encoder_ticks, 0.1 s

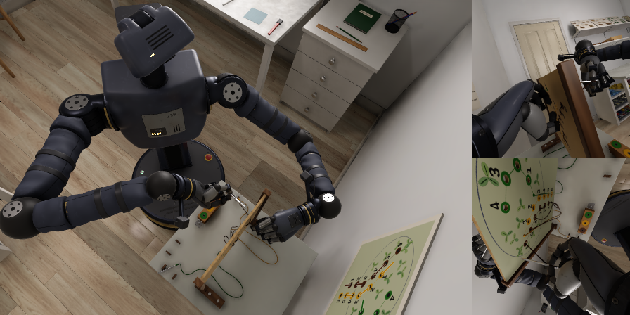R joints 101 25 -87 118 -86 44 -1, 398 149 1005, -4 100 -8, 16 -8 -98, 0, tips 18 37 106, 20 52 108, 6 45 64, -10 42 58, -22 41 52. L joints 43 48 -21 91 133 -74 -42, 505 184 978, -14 -76 -63, -30 64 -71, 8, tips 18 -30 106, 18 -63 108, 6 -43 74, -10 -40 66, -21 -39 60. Torso joints 549. Base. Camera 645 14 1791, -40 20 -89, 28 96 9
3197,2336,1053,3387,1072,2543,2035,0,18,37,106,20,52,108,6,45,64,-10,42,58,-22,41,52,2536,2591,1805,3081,3564,1208,1566,8,18,-30,106,18,-63,108,6,-43,74,-10,-40,66,-21,-39,60,549,0,0,2048

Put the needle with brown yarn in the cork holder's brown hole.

3174,2395,1097,3427,1056,2486,1953,0,19,40,105,20,49,106,6,45,64,-11,42,57,-21,40,53,2503,2596,1821,3085,3571,1247,1576,8,18,-30,107,18,-63,108,6,-44,74,-10,-40,65,-21,-39,60,549,0,0,2048
